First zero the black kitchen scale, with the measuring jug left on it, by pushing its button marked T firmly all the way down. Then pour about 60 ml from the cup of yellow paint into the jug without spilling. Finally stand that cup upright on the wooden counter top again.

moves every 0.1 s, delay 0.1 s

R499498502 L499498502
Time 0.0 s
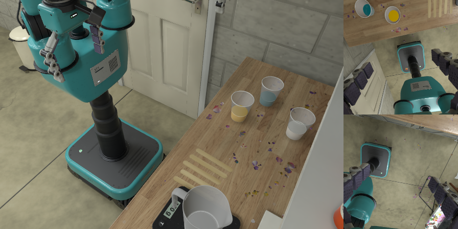C547 R445604380500600500445500417116e386538470 L541597442500600500445500417116e465548516

R499501502 L499501502
R499508502e501509498 L499508502e502510498
R500517501e502518498 L499518501e502519498
R500527501e502526498 L500527501e502527498
R500531501e502529498 L500532501e502530499
R500532501e501529498 L500532501e501530499
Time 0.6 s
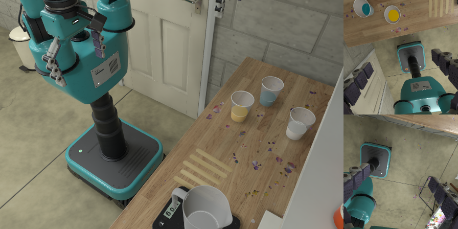C547 R445609380500600500445500417116e386541469 L541602443500600500445500417116e464552516

R499529502e501529498 L499529502e501530499
R499525502e501529498 L499525502e502530498
R499518502e501528499 L499518502e503530497
hold
hold
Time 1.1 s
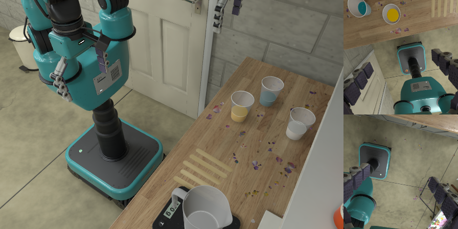C547 R445620380500600500445500417116e386553469 L541613442500600500445500417116e464563516

hold
hold
R502504497500500500460 L500506502498500498500
R506509492500500500460 L502514502496501495500
R513517483499500499460 L504527502493501490500
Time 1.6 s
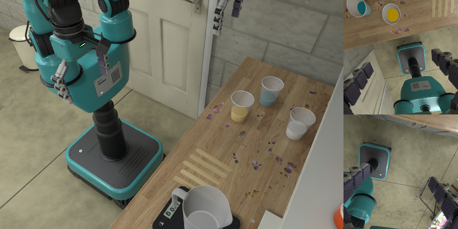C547 R445621380500600500445500417116e386555469 L541615443500600500445500417116e464566516

R520525476498500497500 L506539502489502486500
R527534467496500495460 L506548504487502483500
R531540462495500492460 L506554506485503481500
R534545458493500490460 L506556507485503479500
R535547457491500488460 L506557508484503479500
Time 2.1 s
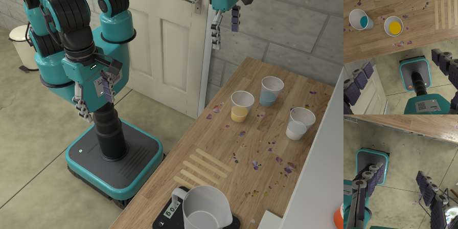C547 R453632370504600498445500417062e392556460 L543630443517598487443499418116e455560525

R536548456490501486462 L505557508484502479500
R536548457489501485500 L504558509484502479500
R536548457489501484500 L504558509484502479500
R535549457489501484500 L505557509484503479500
R534550458489501485500 L506557508485503479500
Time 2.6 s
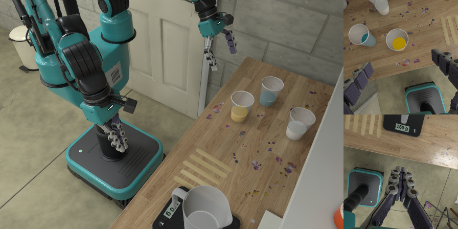C547 R467651353521597486444500417000e399559448 L546653445542584466440498420116e448557532

R533551459490500486500 L507556505485503479500
R533553461491500487500 L510553501485502480500
R532554462493500489500 L512548498486502482500
R531556465495500492500 L512538496489502485500
R528557467 L511527495492501489500
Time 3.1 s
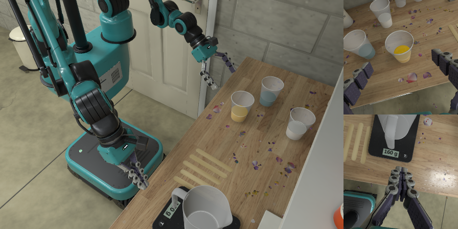C547 R480672336538589475444500417000e408568432 L550675446561560449436499423116e463564520

R524556473498500498500 L507515497495501493500
R520551479
R514541486
R509530492 L500499501
R504517497
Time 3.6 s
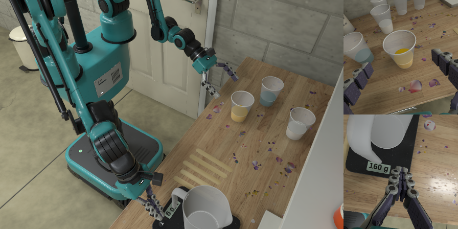C547 R489693325541587472444500417000e418582417 L553682444566550444435500424116e473572512

R502508500
hold
hold
hold
hold
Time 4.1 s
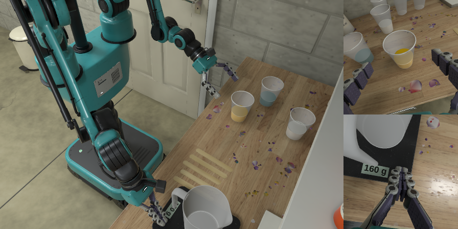C547 R491698324541587472444500417000e420585414 L553682444566550444435500424116e473572512

hold
R499497501 L500498502
R499496502 L500497502
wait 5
R500500502
R500502502
R500504502
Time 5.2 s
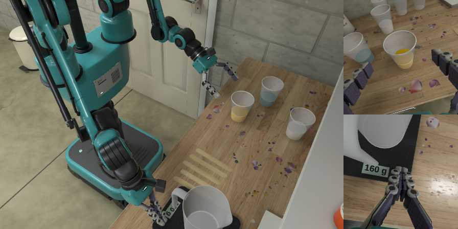C547 R490698325541587472444500417000e419585415 L553682444566550444435500424116e473571512

R499505502
R499506502
R499506501
R500506501
R500505501
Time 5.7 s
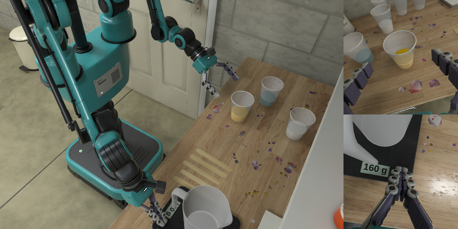C547 R490700325541587472444500417000e420586414 L553682444566550444435500424116e473571512

R500505501
R500505502
R500506502
R500498501
hold
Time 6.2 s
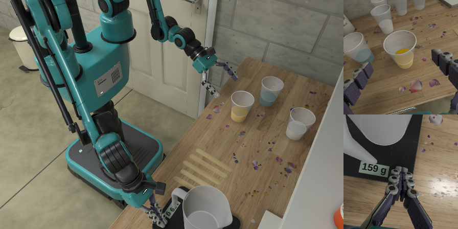C547 R490702325541586472444500417000e421587413 L553682445566550444435500424116e473572512

hold
hold
hold
hold
R498492502
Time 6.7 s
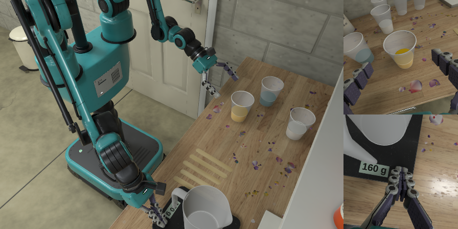C547 R490702325541587472444500417000e420587413 L553682444566550444435500424116e473572512

R496485503
R491473503
R484463504
R472457503
R461456502500500499540
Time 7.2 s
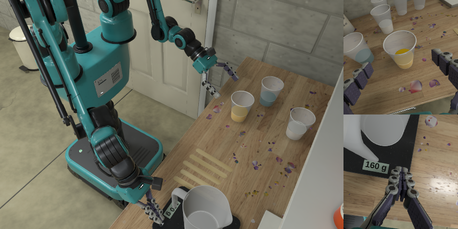C547 R487694325541587472444500417000e418583416 L553682444566550444435500424116e473571512

R455462500500500499540
R454470499500500499540
R460479499499500500540
R469486500499500500540
R481492500500500500540
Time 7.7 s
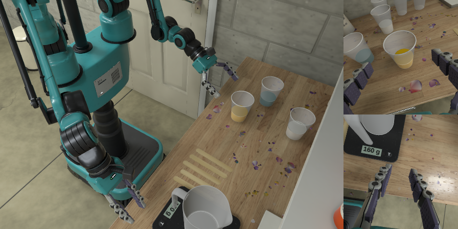C547 R471682325542587472444500417050e408574422 L553682444566550444435500424116e473572512

R490495501500501500540
R496497501500500500540
R499498501500500500527
hold
hold
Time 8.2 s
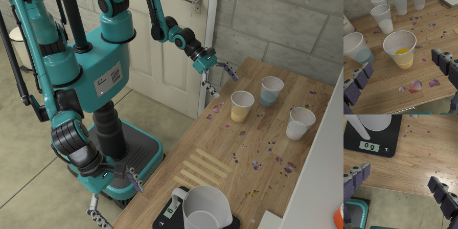C547 R468681325542586472444500417116e406572423 L553682444566550444435500424116e473572512

L503504498
L508510495
L515520489
R500498502 L521528484
L526533480
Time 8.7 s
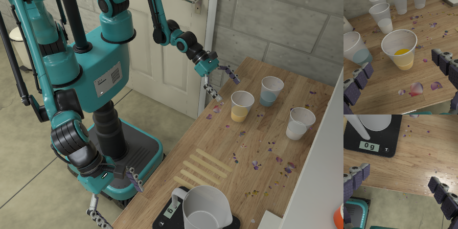C547 R468681325542587472444501417116e406572423 L555686442566550444435500424116e476574510

L527533479
L524528481
L519521486
L512513491
hold
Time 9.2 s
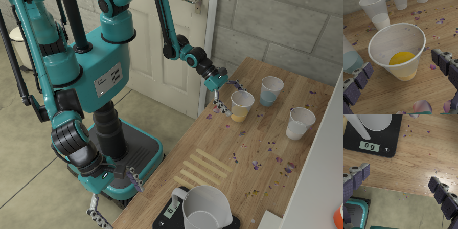C547 R468681325542587472444500417116e406572423 L565697434566550444435500424116e485586502

hold
L500499501500500500460
L500498501500500500460
L500498501500500500460
L500498501500500500460
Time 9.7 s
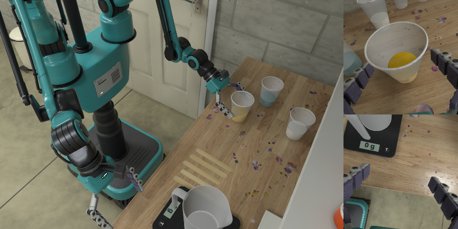C547 R468681325542587472444500417116e406572423 L566699434566550444435500424106e486588501

L499499501500500500468
hold
hold
L500499502
L500498502
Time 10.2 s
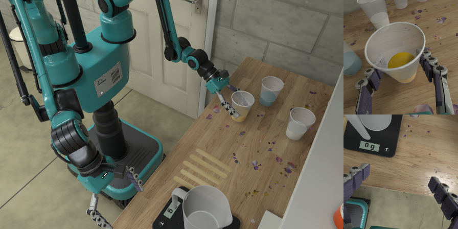C547 R468681325542587472444501417116e406572423 L566699433566550444435500424067e486588501

L500493501
L500485500
L499475498
L497467496
L496467496
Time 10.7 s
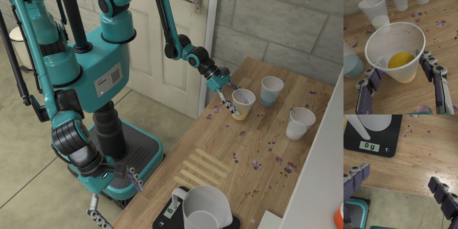C547 R468681325542587472444500417116e406572423 L566694433566550444435500424066e485585502

L496471496
L498481498
L499489499
hold
hold
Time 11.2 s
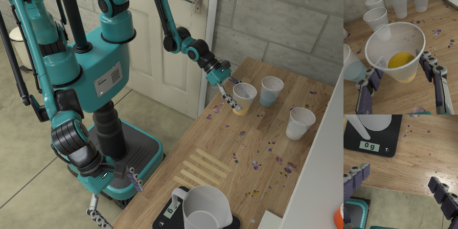C547 R468681325542587472444500417116e406572423 L565686431566550444435500424066e479579505

hold
L499494499
L498489495
L497482484
L495477472500501500500
L493474457499503500500
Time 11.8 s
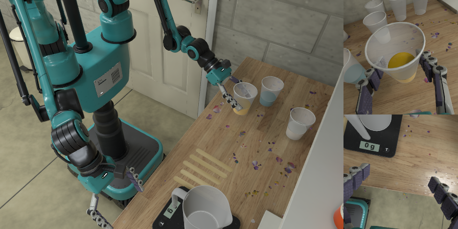C547 R468681325542587472444500417116e406572423 L565684430566550444435500424066e478578506

L491473446499504500500
L490474437499506499500
L490475433500507499500
L489477430500509499500
L488479429499510500500
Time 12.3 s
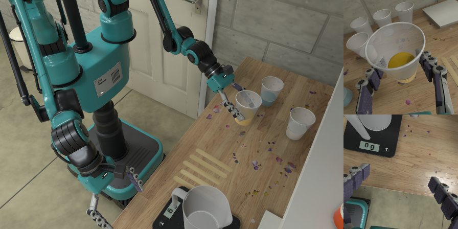C547 R468681325542587472444500417116e406572423 L562674406562550440431500428066e472577502

L487481428499510500500
L486483428499511500500
L484485428499511499500
L483486428500511499500
L483487429502510496500
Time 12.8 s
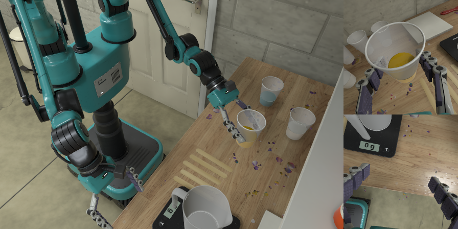C547 R468681325542587472444500417116e406572423 L557668378554550432422500438066e471582494

L482486430504510492500
L483486435507509487500
L484486442510507483500
L486486451512505480500
L487486459513504478500
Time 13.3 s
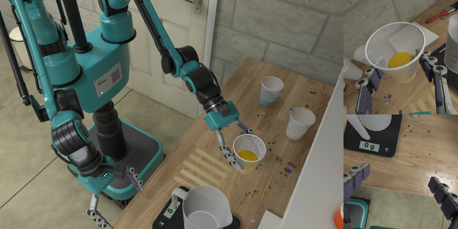C547 R468681325542587472444500417116e406572423 L551664352552550431416516448066e470592483

L487487466513503477500
L486487470512502476500
L485488474512501476500
L485488477512500476500
L484488480513500476500
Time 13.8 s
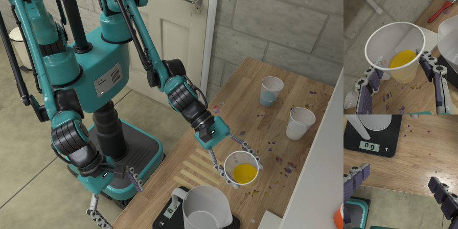C547 R468681325542587472444500417116e406572423 L546660338564544437424549457066e465602474

L484489484513500477500
L485489488512500477500
L487489491511500479500
L490490495509500483500
L493492498507500487500
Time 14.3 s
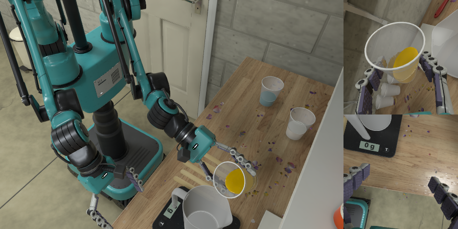C547 R468681325542587472444500417116e406572423 L540656332576533444443575467066e460610468

L497494500
hold
hold
hold
hold
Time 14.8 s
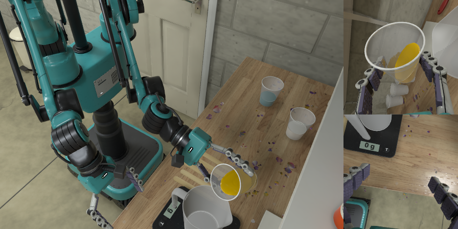C547 R468681325542587472444500417116e406572423 L539655331578529445450581471066e458612466

hold
hold
L499497503
hold
hold
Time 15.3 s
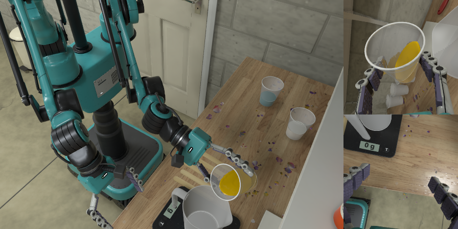C547 R468681325542587472444501417116e406572423 L539655331578529445450581471066e458612466

hold
hold
hold
hold
L499497502501500497500
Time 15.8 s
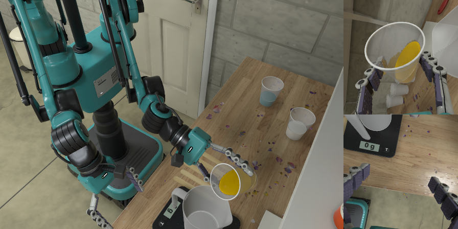C547 R468681325542587472444501417116e406572423 L539655332578529445450581471067e458612466

L499497502503500495500
L499496502505500491500
L499495501507500487500
L499495501507500486500
L498495501507500487500
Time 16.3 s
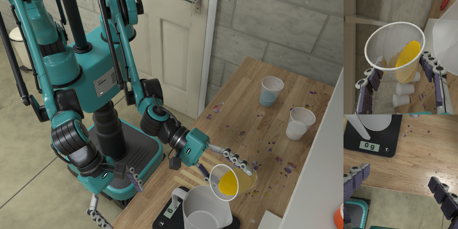C547 R468681325542587472444500417116e406572423 L539655332581524447458587476067e458613466

L498496501506500489500
L498496501505500491500
L498497501504500492500
L498497501504500493500
L499498502503500495500
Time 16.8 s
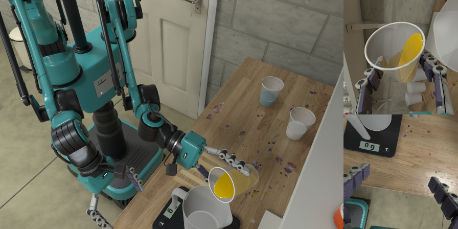C547 R468681325542587472444500417116e406572423 L538654331584517448470594483067e457616464

L499497502502500496500
L499498502502500496500
hold
L498498501502500496500
hold
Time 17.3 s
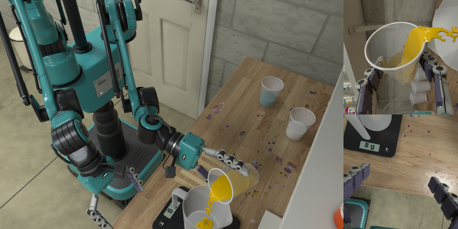C547 R468681325542587472444500417116e406572423 L538654331585514449475596486067e456617464

L499497501502500496500
L499497501
L499497501502500497500
L499497501502500497500
L499497502502500496500
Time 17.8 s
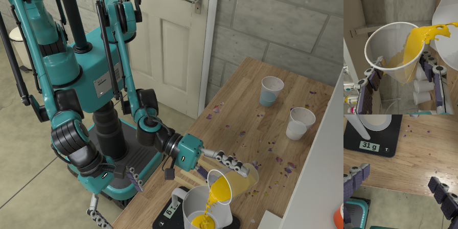C547 R468681325542587472444500417116e406572423 L538654331585512449479597489066e456619463

L498498502
L498498502501500496500
L498498501501500497500
hold
L500498501501500499500
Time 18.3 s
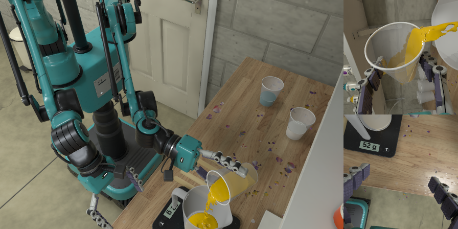C547 R468681325542587472444501417116e406572423 L537654331586509449484598491066e456620463

hold
hold
hold
hold
hold
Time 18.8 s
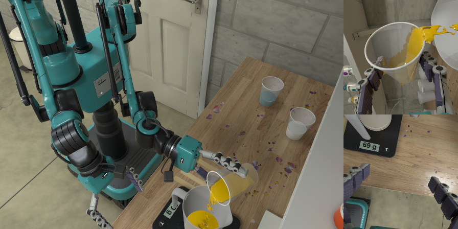C547 R468681325542587472444500417116e406572423 L538654331586509449484598492066e456620463

hold
hold
hold
hold
L499497502499500501500
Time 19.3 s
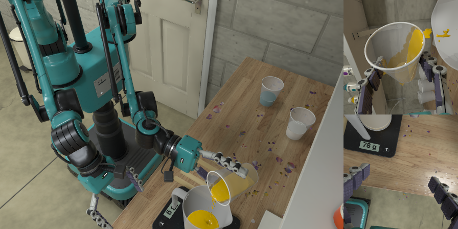C547 R468681325542587472444501417116e406572423 L538654331586509449484598492066e456620463

L501497503496500506500
L502498504493500512500
L504498505490500517500
L503499504488500521500
L503500504487500522500
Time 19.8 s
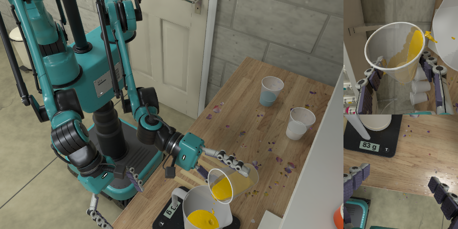C547 R468681325542587472444501417116e406572423 L538654331584516448473595485066e456618464

L502501503487500523500
L502504503487500523500
L503506504487500523500
L505507506486500523500
L507507507486500523500
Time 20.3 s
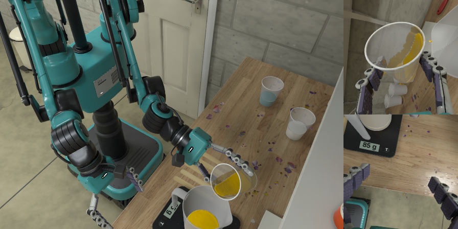C547 R468681325542587472444501417116e406572423 L540656332577531444446578469066e458612466

L509505510486500524500
L511504513487500524500
L512502517487500523500
L513501520487500523500
L513501524487500523500
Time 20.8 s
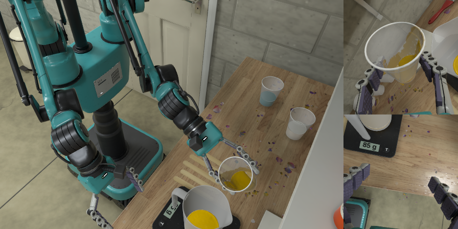C547 R468681325542587472444501417116e406572423 L543659336566543438426551457066e463605471

L514500528487500523500
L514500534486500523500
L515500542486499523500
L516500552487497521500
L517499561489496518500
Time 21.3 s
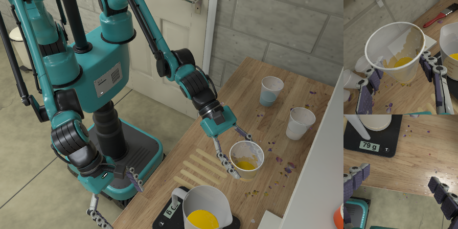C547 R468681325542587472444501417116e406572423 L549660347552549430415518450066e468595479

L518499568492494513500
L518500572495493509500
L518502574498492505500
L517505575499492502500
L516508575500491501500
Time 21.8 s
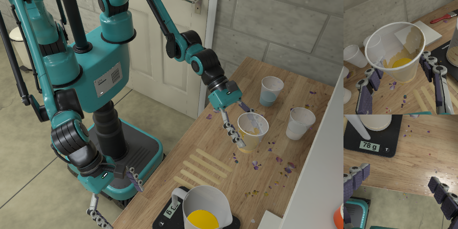C547 R468681325542587472444501417116e406572423 L556661373550549429418500442066e470582493

L514511575500491500500
L513514575501490500500
L512518575501490500500
L511522573501491500500
L511527571501491500500
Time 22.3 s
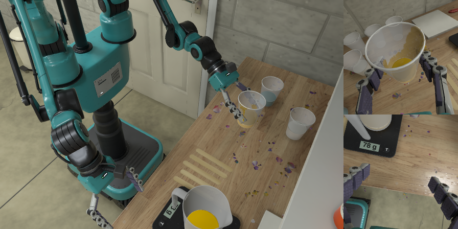C547 R468681325542587472444501417116e406572423 L561666401558549435426500433066e470575503

L510534568501492500500
L509540564501492500500
L507547557501493500500
L506551549501494500500
L505550538
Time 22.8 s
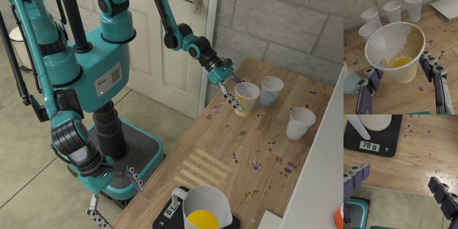C547 R468681325542587472444501417116e406572423 L564681425565549441433500426066e475576506

L504546527
L502535517
L501524510501499501500
L500513505
hold
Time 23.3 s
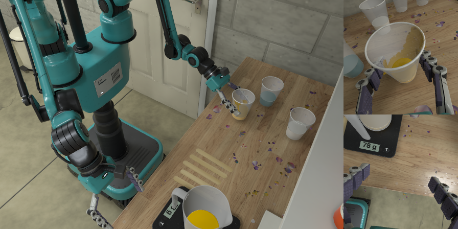C547 R468681325542587472444501417116e406572423 L566696433566549443435500424066e485586502

hold
hold
hold
hold
hold
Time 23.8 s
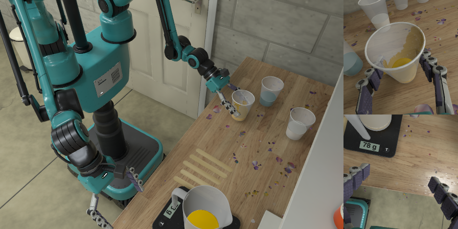C547 R468681325542587472444500417116e406572423 L566697434566550444435500424066e486587502

hold
hold
hold
hold
hold
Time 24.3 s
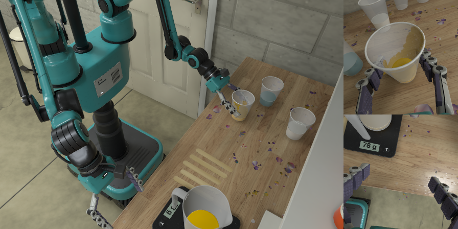C547 R468681325542587472444501417116e406572423 L566697434566550444435500424066e486587502

L499499501
L499501501
L499503501
L500505501
L500505501
